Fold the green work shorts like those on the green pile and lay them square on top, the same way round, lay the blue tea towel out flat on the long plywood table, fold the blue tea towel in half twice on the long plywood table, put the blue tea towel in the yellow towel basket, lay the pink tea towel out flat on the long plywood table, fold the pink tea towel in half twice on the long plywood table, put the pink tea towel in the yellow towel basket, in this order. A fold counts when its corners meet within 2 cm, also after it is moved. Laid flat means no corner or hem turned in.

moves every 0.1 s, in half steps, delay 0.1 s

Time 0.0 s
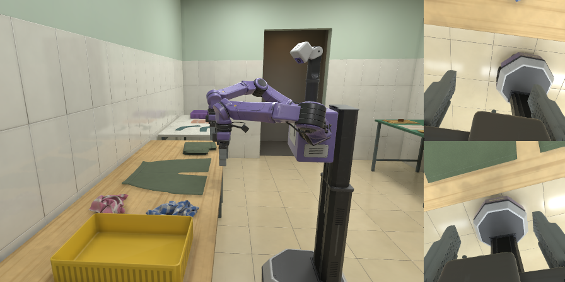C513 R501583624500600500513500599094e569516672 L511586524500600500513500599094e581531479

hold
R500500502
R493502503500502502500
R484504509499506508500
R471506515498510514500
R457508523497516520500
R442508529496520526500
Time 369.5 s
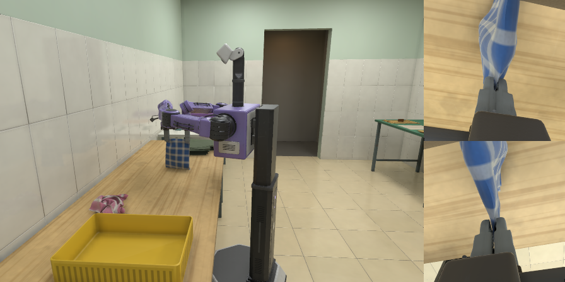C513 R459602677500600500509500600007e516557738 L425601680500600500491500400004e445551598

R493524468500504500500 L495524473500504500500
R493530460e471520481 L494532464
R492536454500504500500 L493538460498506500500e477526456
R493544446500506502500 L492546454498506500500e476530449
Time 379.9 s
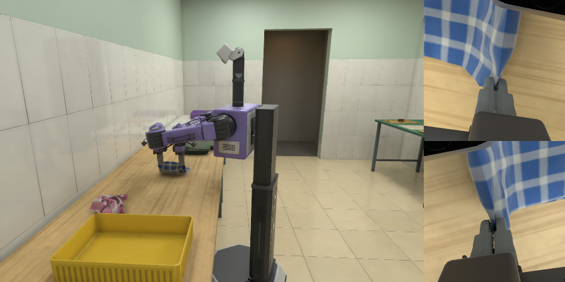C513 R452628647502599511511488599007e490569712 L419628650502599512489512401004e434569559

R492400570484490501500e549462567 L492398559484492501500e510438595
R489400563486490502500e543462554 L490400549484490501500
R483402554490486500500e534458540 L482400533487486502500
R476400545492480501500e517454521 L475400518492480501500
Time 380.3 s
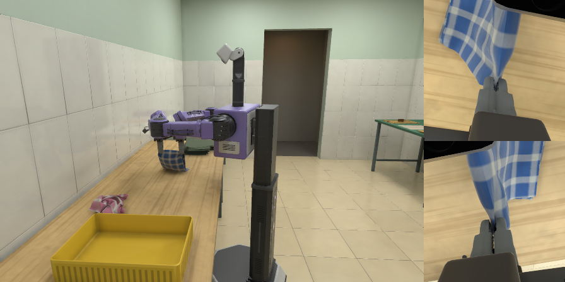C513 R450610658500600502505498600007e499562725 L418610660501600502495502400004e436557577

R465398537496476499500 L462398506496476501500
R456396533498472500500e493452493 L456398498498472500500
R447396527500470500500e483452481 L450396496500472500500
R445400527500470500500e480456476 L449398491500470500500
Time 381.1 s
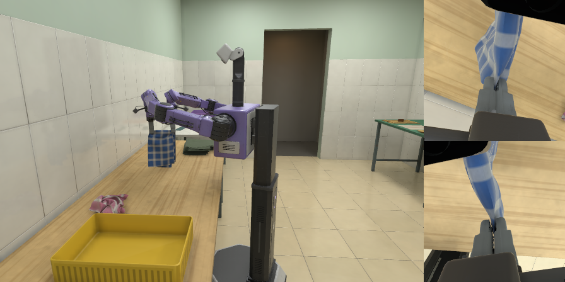C513 R436582667501600500476500597007e497549722 L405582659501600500524500403004e440542584

R451424516500464500500e478462462 L463424479500466502500
R453430514500466502500e478464462 L465430478500466502500
R460442511500472502500e485462467 L471440479500470500500
R466452508500476502500 L477452480500476500500
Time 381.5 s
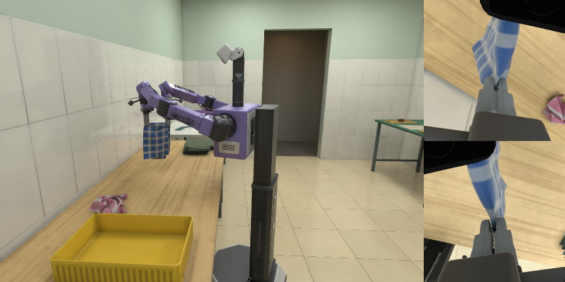C513 R429570670501600500459500591007e493543716 L399570656500600500541500409004e443536587

R475466506500482500500 L484466485500482500500
R483478503500488500500 L490478490500488500500
R490488500e498486489 L495488495
hold
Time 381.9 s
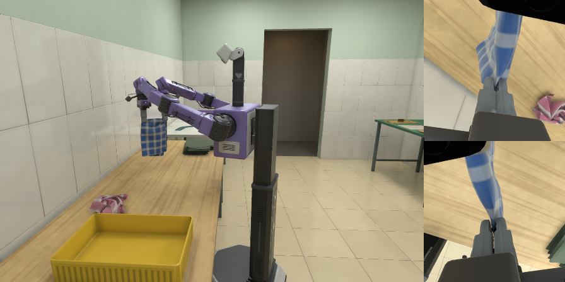C513 R425565670501600500450501587007e492539712 L396565654500600500550500413004e445533589

hold
hold
hold
hold
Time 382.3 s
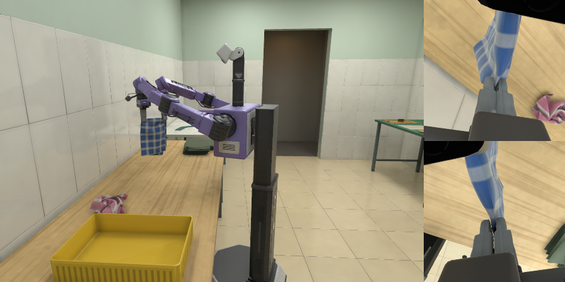C513 R424564671501600500450501586007e492537711 L396564654500600500550500414004e445532590

hold
hold
hold
B500500502
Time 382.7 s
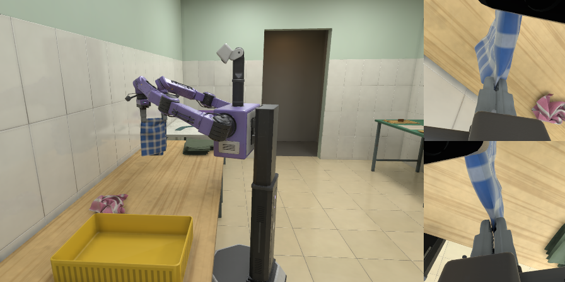C513 R424564671501600500450501586007e492537711 L396564654500600500550500414004e445532590

B500500506
B500500512
R500500500 B500500519
B500500525
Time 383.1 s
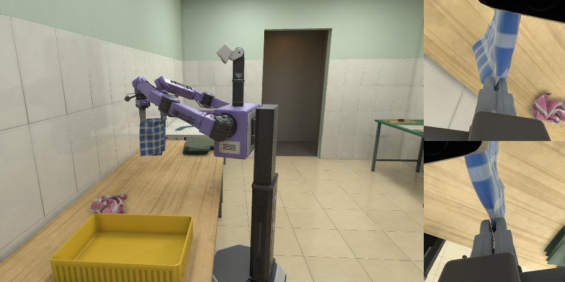C513 R423564668501600500448501585007e490537711 L395564651500600500552500415004e445532588

R500500498 L499500496 B500500531
R500500498500498500500 B500500536
B500500542
B500500547
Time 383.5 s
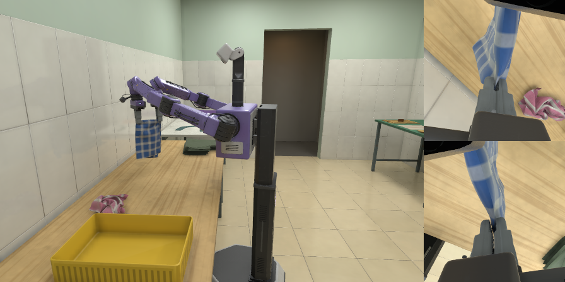C513 R418564656501600500440501580007e482537706 L392564636500600500560500420004e447532579

R501498496 B500500552
L501498496 B500500557
L501498496500498500500 B500500562
R500500498 B500500566
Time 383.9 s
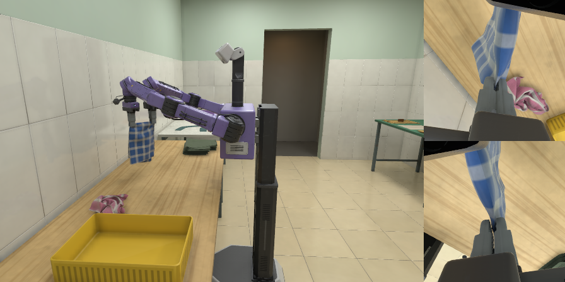C513 R412564632501600500426501567007e464537691 L389564607500600500574500432004e455532560

B500500570
R500500498 B500500573
B500500576
B500500579
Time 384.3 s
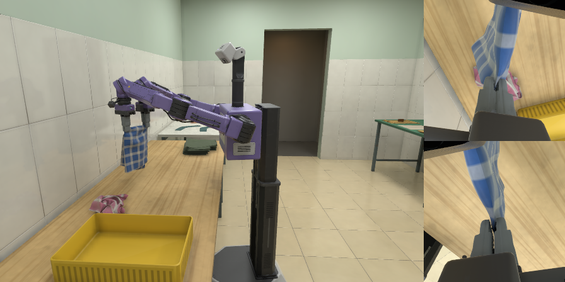C513 R410564607501600500415501552007e452537677 L393564579500600500585500448004e464532547

B500500582
B500500585
B500500586
B500500587
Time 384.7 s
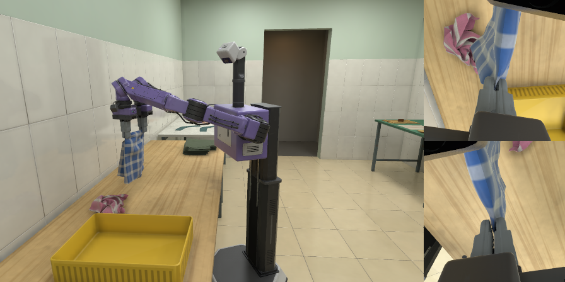C513 R414564574501600500405501530007e439537653 L405564543500600500595500470004e481532530

L502500500 B500500588
B500500589
B500500589
B500500588
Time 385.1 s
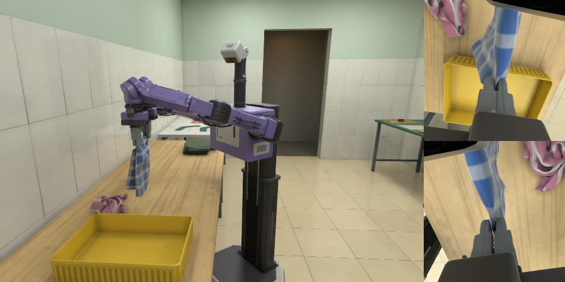C513 R428564542501600501400501505007e431537625 L427564509500600501600500495004e504532516

B500500587
B500500586
B500500584
B500500581
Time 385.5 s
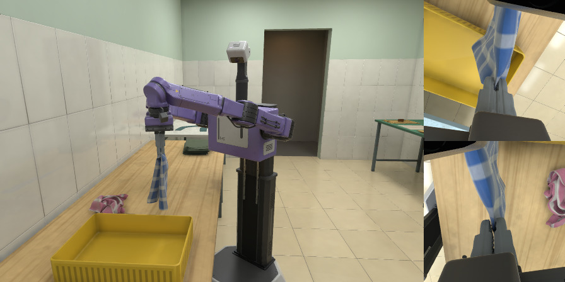C513 R449564515501600501402501479007e431537595 L456564482500600501598500521004e530532509

B500500578
B500500576
B500500573
B500500569
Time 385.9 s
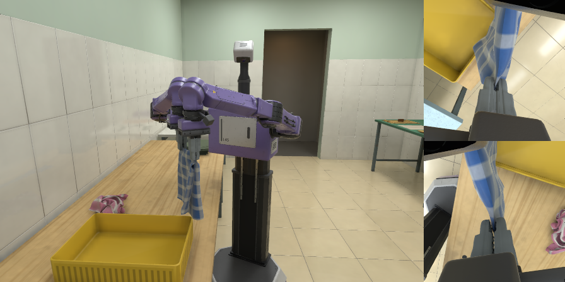C513 R473564495500600501409501458007e438537569 L488564466500600501590500543004e554532508

B500500564
B500500560
L498498502 B500500555
B500500550
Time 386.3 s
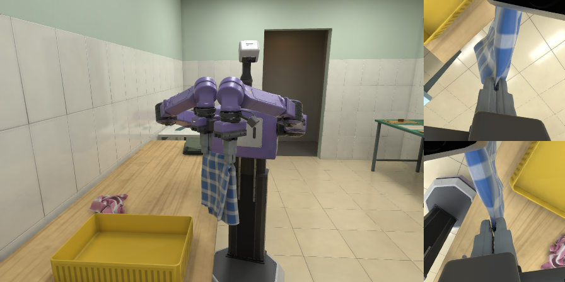C513 R496564484500600501419501441007e448537550 L516564457500600500581500559004e573532511

B500500545
R498500502 B500500540
L498500502 B500500534
B500500528
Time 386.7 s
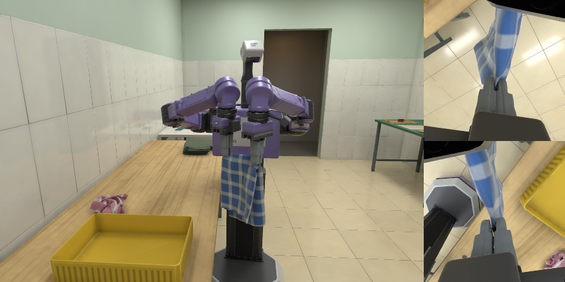C513 R512564479500600501427501431006e457537537 L535564455500600500573500569004e586532516

B500500522
B500500516
R496498501 L496500501 B500500510
B501500505
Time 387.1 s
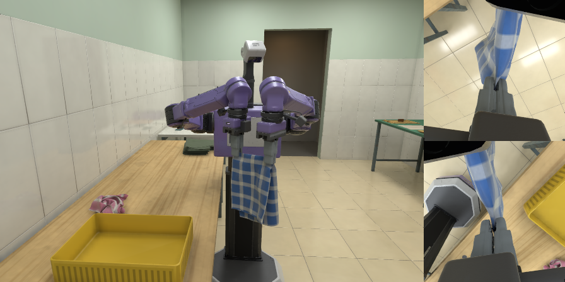C513 R520564477500600501431501427006e462537531 L544564455500600500568500573004e592532519

B508500501
R498500500 B521500500
R499502494500500500500 B535500500
B547500500
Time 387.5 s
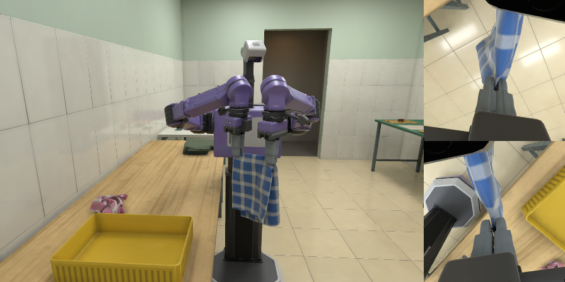C513 R520563471500600500432500427006e462537523 L544563449500600500568501573004e592532512

B555500500
B559500500
B557500500
L501496504500502500500 B551500500
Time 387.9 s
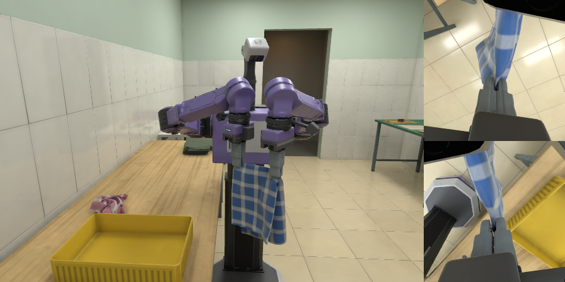C513 R518565448500600501432501427006e460537505 L542565426500600500568500573004e591532494

L501496504 B541500500
B529500500
B514500500
B504500496
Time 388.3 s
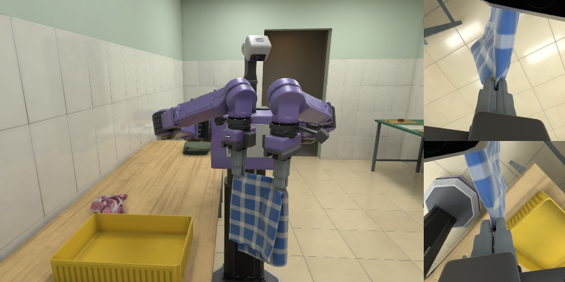C513 R517565432500600501432501427006e459537487 L541565409500600501569500573004e589532476

B502500488
B505500476
R496502497 L496502497 B509500465
R493506493 B512499455
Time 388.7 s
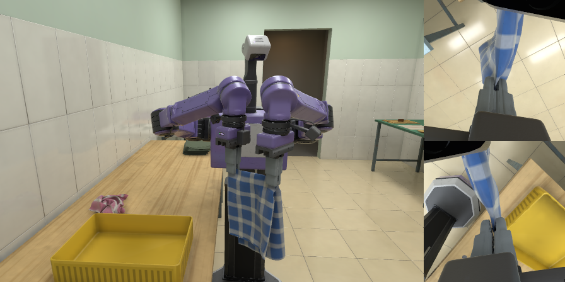C513 R511564433500600500429500430006e456537488 L535564410499600500572500569004e586532473

L495504495 B514499446
B516499438
L497496506 B518499432
R497498504 B519499427
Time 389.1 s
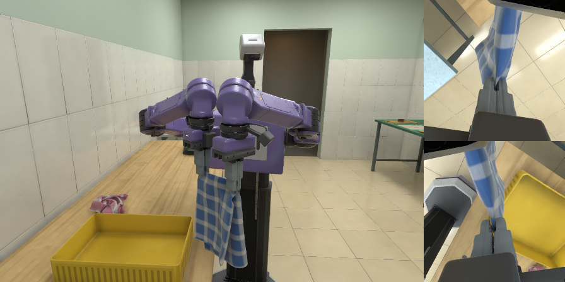C513 R485564434500600501417500445006e440537499 L503564406500600500584500555004e564532458

R496500499500502500500 L496500499 B520498422
B521498419
B522498419
B521498420
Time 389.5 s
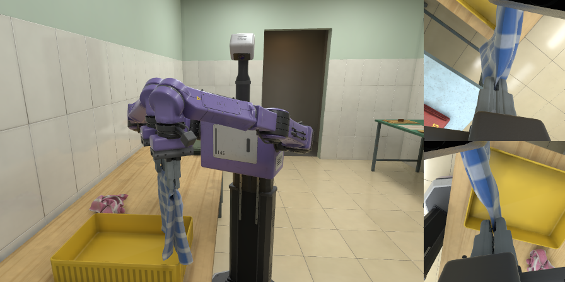C513 R453564442500600501406500467006e425537516 L464564411500600501594500533004e536532448

B521498421
B520498424
B519499429
B517499435
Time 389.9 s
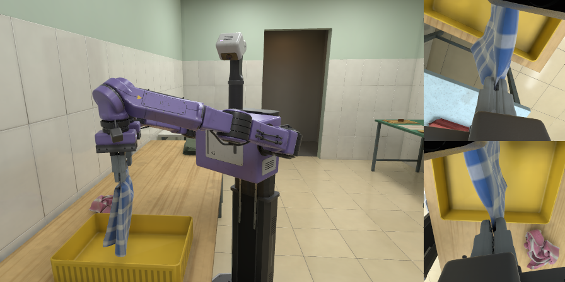C513 R428564455500600500401500486006e417537531 L433564422500600501599500514004e514532444

B515499442
B513499449
L504498501 B511499459
R504500499 B508499469
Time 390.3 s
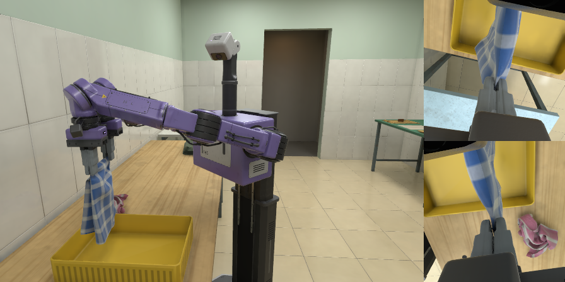C513 R411564469500600500400500503006e412537546 L410564436500600500600500497003e492532444

L505500497 B505499480
R505500497 B502499490
R505498497
L505498497
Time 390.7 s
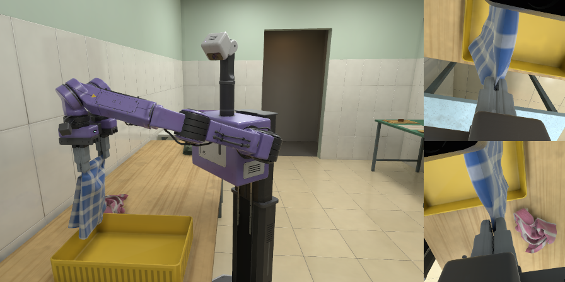C513 R406565473500600500400500508006e411537552 L404564440500600500600500492003e485532444

hold
hold
hold
hold
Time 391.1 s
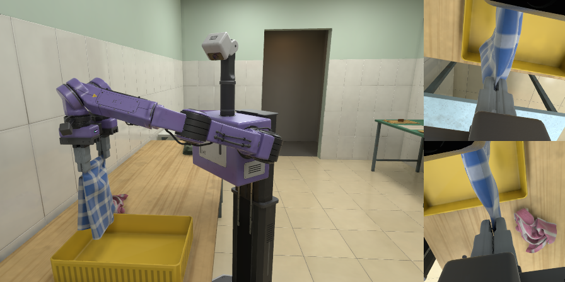C513 R406564473500600500400500508006e411537552 L404564440500600501600500492003e485532444

hold
B500500500
hold
hold
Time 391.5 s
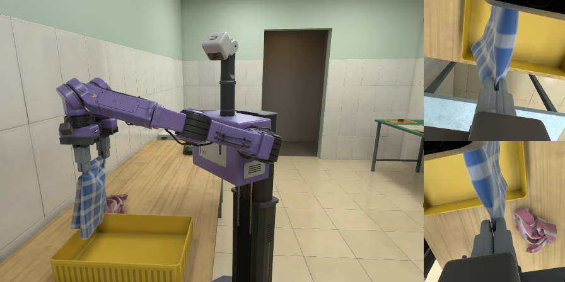C513 R406564473500600500400500508006e411537552 L404564440500600501600500492003e485532444

hold
hold
hold
hold
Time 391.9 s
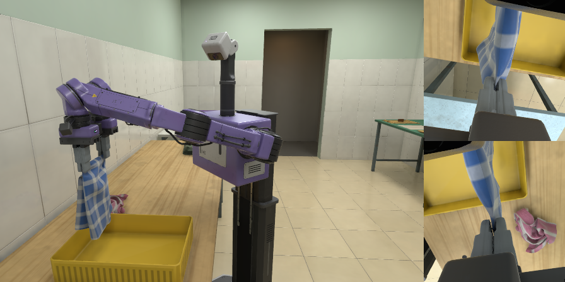C513 R406564473500600500400500508006e411537552 L404564440500600501600500492003e485532444

hold
hold
hold
hold
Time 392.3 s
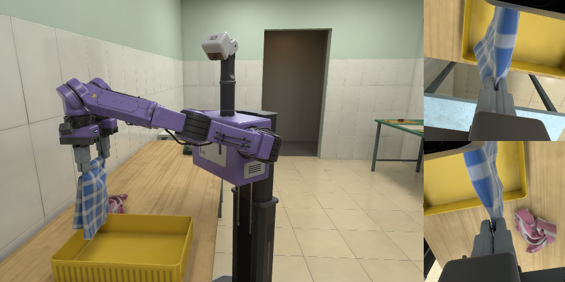C513 R406564473500600500400500508006e411537552 L404564440500600501600500492003e485532444

hold
hold
hold
hold
